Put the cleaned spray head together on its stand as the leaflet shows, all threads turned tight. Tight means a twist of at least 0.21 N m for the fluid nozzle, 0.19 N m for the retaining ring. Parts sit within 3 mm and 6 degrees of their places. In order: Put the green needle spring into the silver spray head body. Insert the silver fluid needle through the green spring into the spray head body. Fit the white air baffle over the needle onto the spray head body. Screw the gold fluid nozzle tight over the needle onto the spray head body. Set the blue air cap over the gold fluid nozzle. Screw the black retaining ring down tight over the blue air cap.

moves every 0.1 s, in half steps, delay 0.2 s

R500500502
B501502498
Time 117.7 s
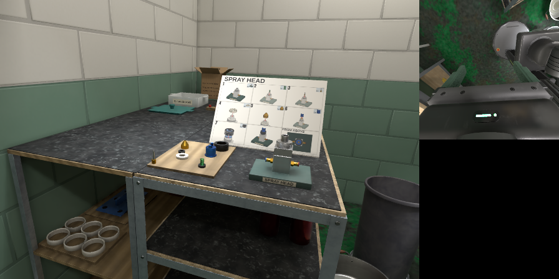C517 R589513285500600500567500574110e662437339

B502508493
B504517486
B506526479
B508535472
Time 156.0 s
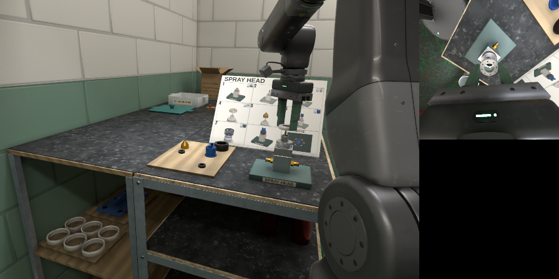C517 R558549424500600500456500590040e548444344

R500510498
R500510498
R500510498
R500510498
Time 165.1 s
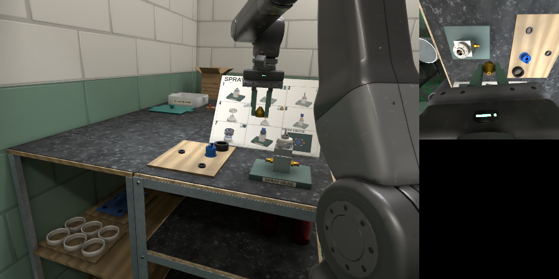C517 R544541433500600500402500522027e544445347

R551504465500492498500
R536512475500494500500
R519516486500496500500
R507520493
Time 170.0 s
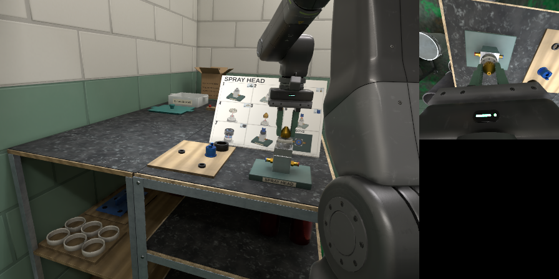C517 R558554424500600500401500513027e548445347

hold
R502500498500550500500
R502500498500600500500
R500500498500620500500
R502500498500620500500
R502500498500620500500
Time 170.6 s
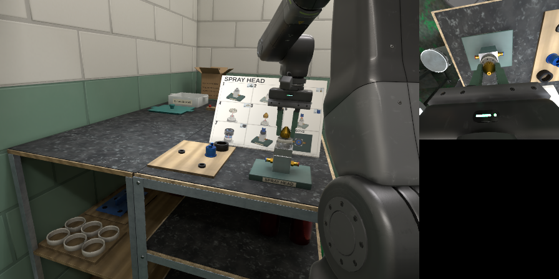C517 R558554424500600500424500565027e548445347

R502500498500622500500
R502500498500622500500
R502500498500622500500
R502500498500622500500
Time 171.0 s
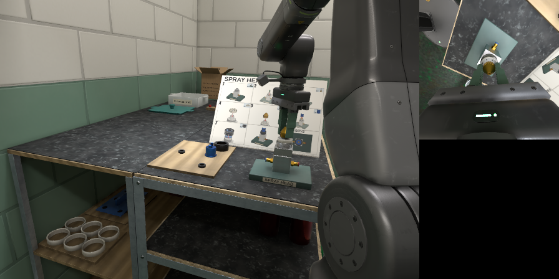C517 R557554424500600500492500600027e548445347

R502500498500622500500
R502500498500622500500
R502500498500622500500
R502500498500622500500
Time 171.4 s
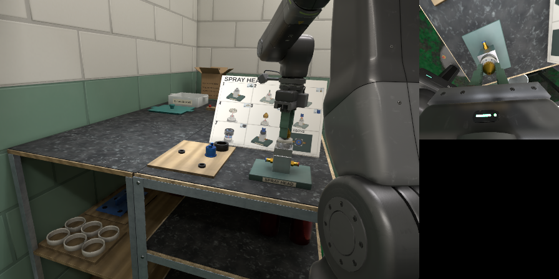C517 R558554424500600500573500568027e548445347

R502500496500620500500
R502500496500620500500
R502500496500622500500
R502500496500622500500
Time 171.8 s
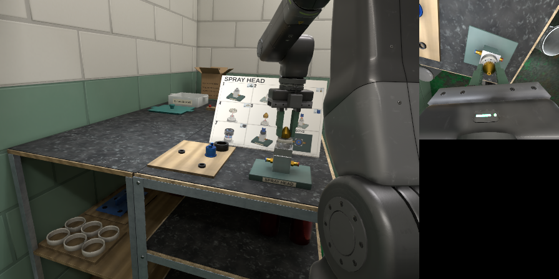C517 R558554424500600500599500485027e548445347

R502500496500622500500
R500500496500622500500
R500500496500622500500
R500500496500622500500
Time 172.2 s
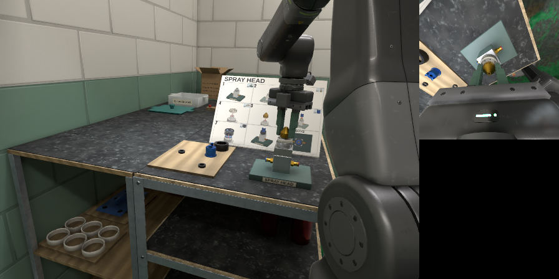C517 R558554424500600500539500408027e548445347

R500500498500622500500
R500500498500622500500
R500498498500622500500
R500498498500620500500
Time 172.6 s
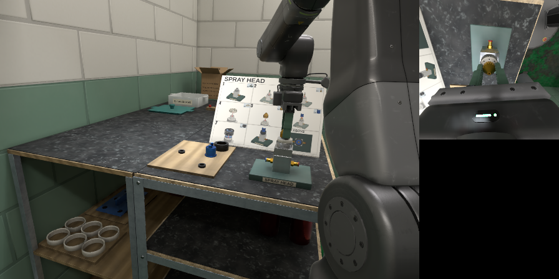C517 R558554424500600500452500412027e548445347

R500498498502612500500
R500498498500572500500
hold
R500498498502504500500
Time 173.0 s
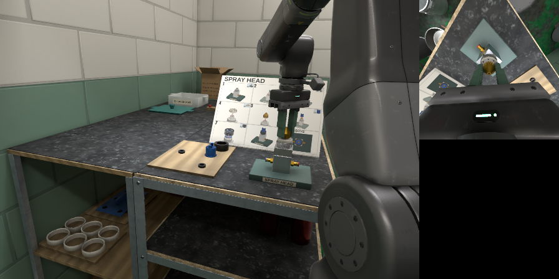C517 R558554424500600500405500468027e548445347

hold
hold
R500498498500500500511
hold
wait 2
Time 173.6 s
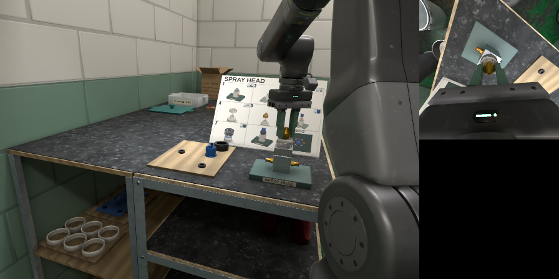C517 R558554424500600500405500470027e548445347

hold
hold
R500500498500492500500
R502500498500452500500
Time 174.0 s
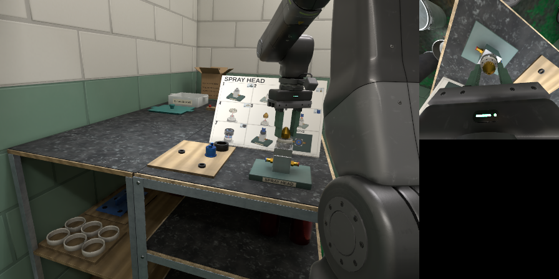C517 R558554424500600500405500469038e548445347

R502500498500408500500
R500498498500384500500
R500498498500380500500
R500498498500380500500
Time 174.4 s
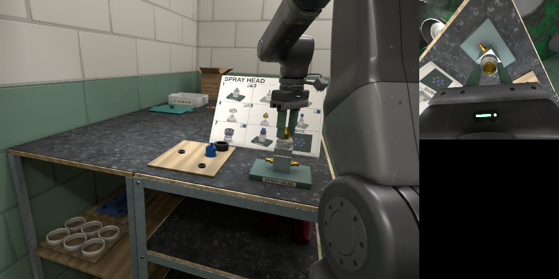C517 R558554424500600500445500416038e548445347

R500498498500380500500
R500498498500380500500
R500500498500380500500
R500500498500380500500
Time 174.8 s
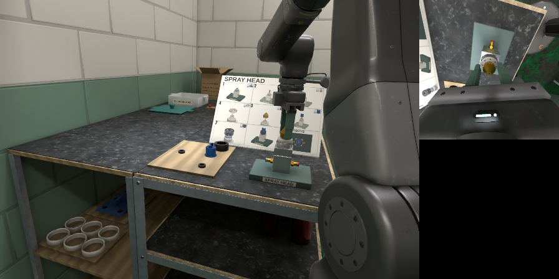C517 R558554424500600500519500402038e548445347

R500500498500380500500
R500498498500382500500
R500498496500382500500
R500498496500380500500
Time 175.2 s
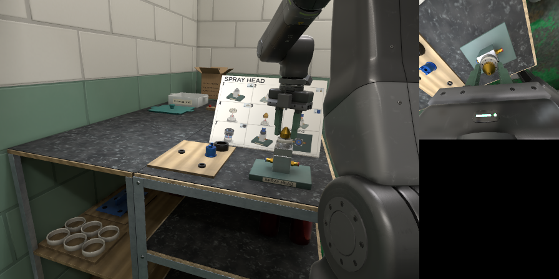C517 R558554424500600500588500453038e548445347

R500498498500380500500
R500498498500380500500
R500500498500380500500
R500500498500380500500
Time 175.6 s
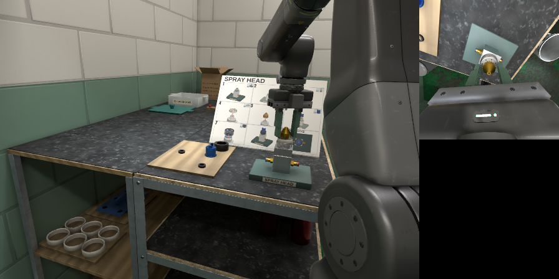C517 R558554424500600500592500539038e548445347

R500498498500380500500
R500498498502380500500
R500498498502380500500
R502498498500382500500
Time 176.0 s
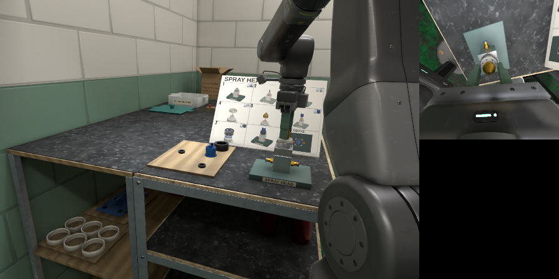C517 R558554424500600500528500596038e548445347

R502498498500382500500
R500500498500380500500
R500500498502380500500
R500498498502380500500
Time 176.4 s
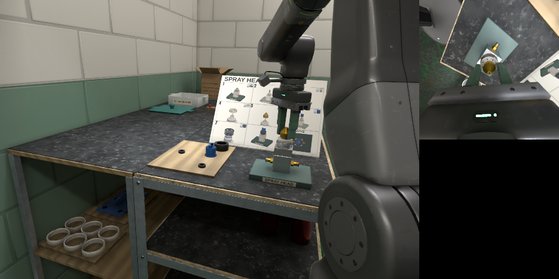C517 R558554424500600500435500576038e548445347

R500498498500388500462
R500498498500430500500
R500500498500474500500
hold
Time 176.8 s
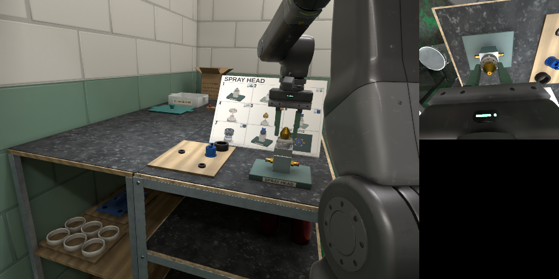C517 R558554424500600500402500522028e548445347

hold
hold
R502498496500508500500
R502498496500550500500
R502498496500594500500
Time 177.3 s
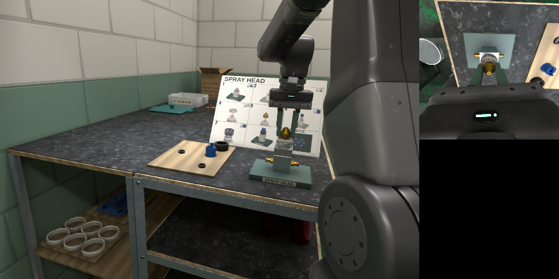C517 R558554424500600500402500522027e548445347

R502500496500616500500
R500500496500620500500
R500500496500622500500
R500500496500622500500
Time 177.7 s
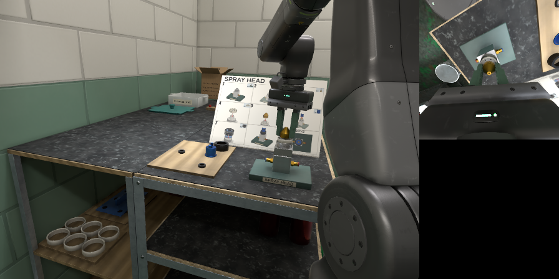C517 R558554424500600500437500578027e548445347

R500498496500620500500
R500498496500620500500
R500498498500622500500
R500498498500622500500
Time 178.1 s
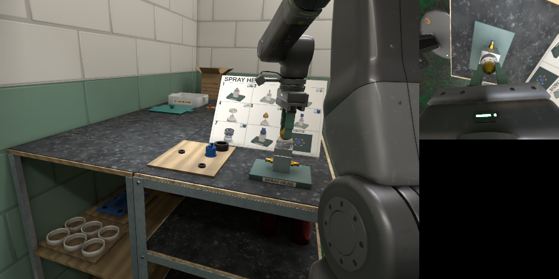C517 R558554424500600500520500598027e548445346

R500498498500620500500
R500498498500620500500
R500498498500620500500
R500498498500620500500
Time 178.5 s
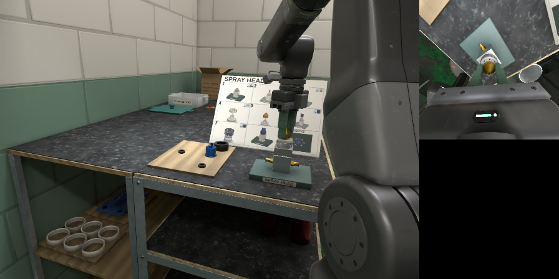C517 R558554424500600500589500546027e548445347

R500498498500620502500
R500498498500620502500
R500498498500620500500
R502498498500620500500
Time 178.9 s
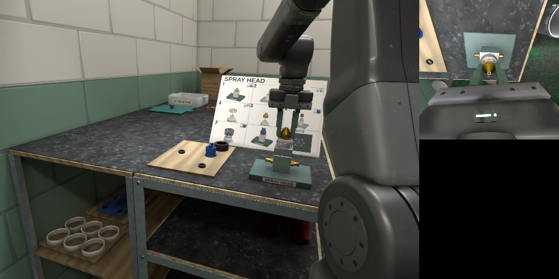C517 R558554424500600500591500460027e548445347

R502498498500620500500
R502498498500620500500
R502498498502620500500
R502498498500620500500
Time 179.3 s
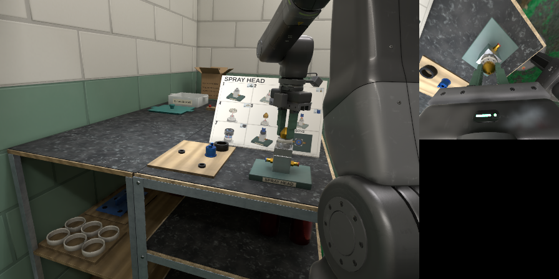C517 R557554424500600500527500404027e548445347

R502498498500618500500
R502498498500618500500
R502498498500620500500
R502498498500612500500
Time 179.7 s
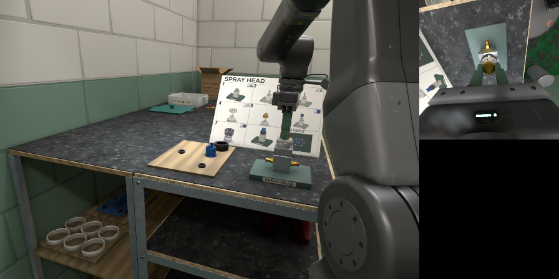C517 R557554424500600500443500418027e548445347

R502498498500572500500
hold
hold
hold
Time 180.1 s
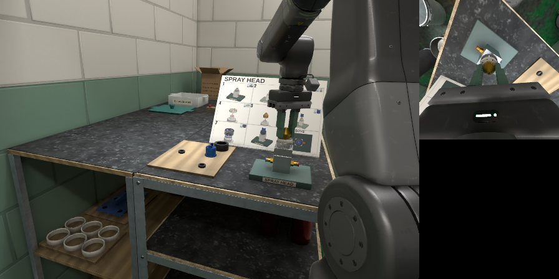C517 R558554424500600500405500470027e548445347

R502498496500500500511
hold
hold
hold
hold
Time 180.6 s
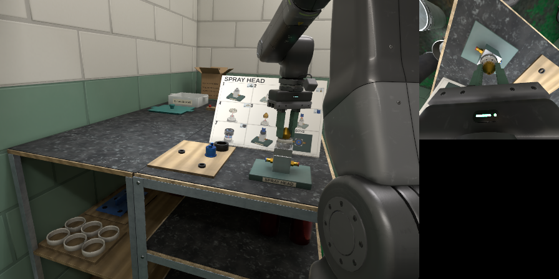C517 R558554424500600500404500470031e548445347

hold
R500500500500472500500
R500500498500426500500
R500498498502392500500
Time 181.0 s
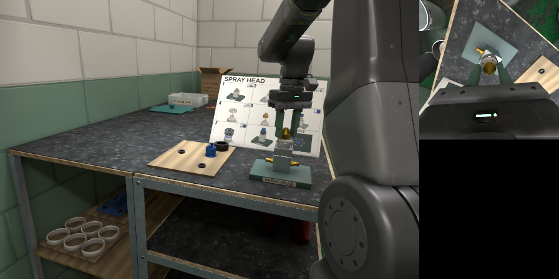C517 R558554424500600500410500456038e548445347

R500498498502382500500
R500498498500380500500
R500500498500380500500
R500500498500380500500
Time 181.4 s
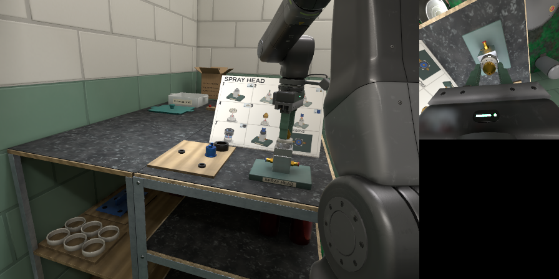C517 R558554424500600500476500403038e548445347

R500498498500380500500
R500498498500380500500
R500498498500382500500
R500498498500382500500
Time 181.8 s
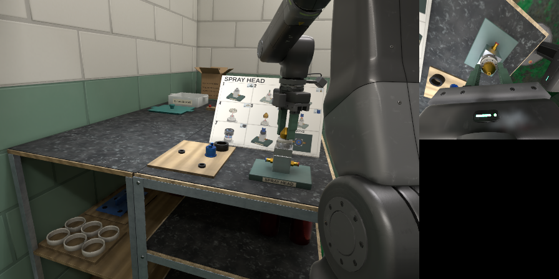C517 R558554424500600500551500414038e548445347

R500498498500380500500
R500500496500380500500
R500500496502380500500
R500498498502380500500
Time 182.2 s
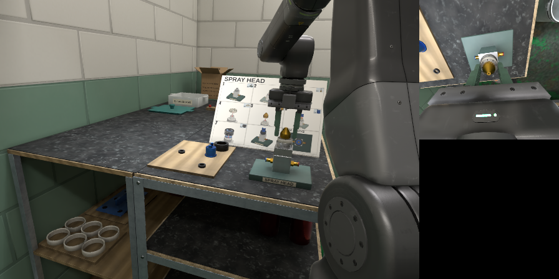C517 R558554424500600500599500484038e548445347

R500498498500380500500
R500498498500380498500
R500500498500380498500
R500498498500380500500
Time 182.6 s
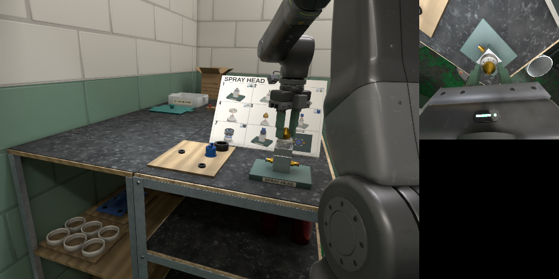C517 R558554424500600500567500575038e548445347

R500498498500380500500
R500498498500382500500
R500500498500382500500
R500500498500380500500
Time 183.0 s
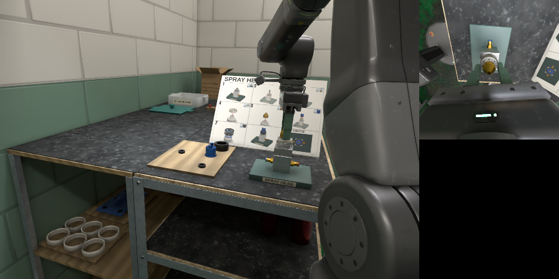C517 R558554424500600500496500600038e548445347

R502498498502380500500
R500498498502380500500
R500498498500380500500
R500500498500406500462
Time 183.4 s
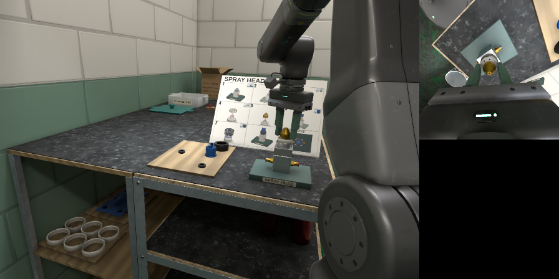C517 R558554424500600500420500560038e548445347

R500498498500454500500
hold
R500498498
hold
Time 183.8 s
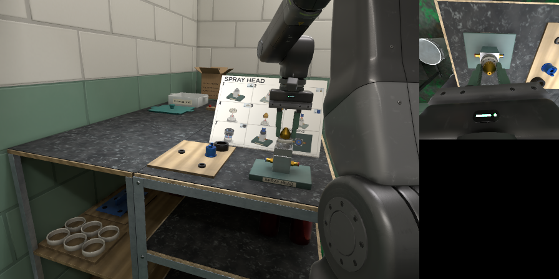C517 R558554424500600500402500521027e548445347

hold
R502498498500526500500
R502498498500574500500
R502498496500608500500
R502498496500618500500
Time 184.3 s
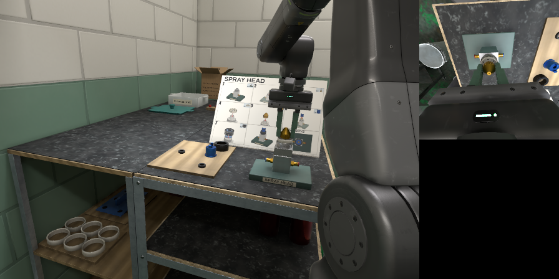C517 R558554424500600500410500544027e548445347

R502498496500620500500
R502498496500620500500
R502498496500620500500
R502498496500622500500
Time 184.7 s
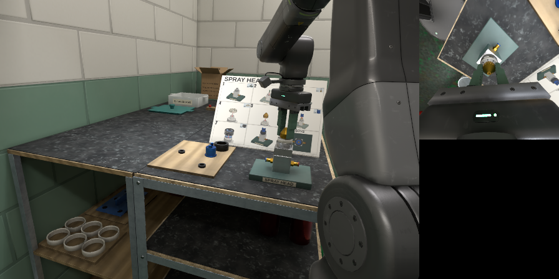C517 R558554424500600500476500597027e548445347

R502498496500622500500
R502498496500620500500
R502498496500620500500
R502498496500622500500
